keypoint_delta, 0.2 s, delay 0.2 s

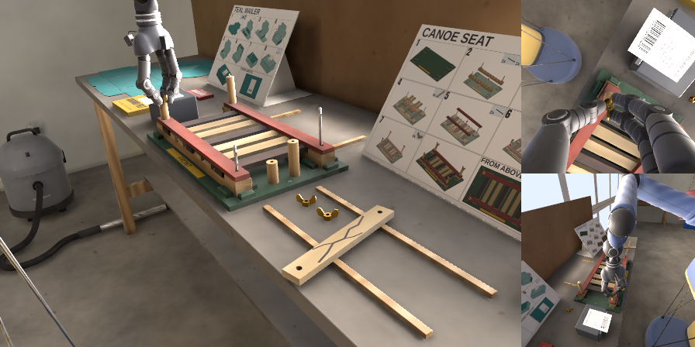R -281 308 1140, -1 100 -1, 53 1 85, 5, tips 0 -15 176, 15 13 177, -15 11 178. Base. Camera 1244, -3 43 90, 100 8 0

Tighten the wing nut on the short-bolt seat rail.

R500501500496500486505500515t500490500i500510500m500511500 B500500500
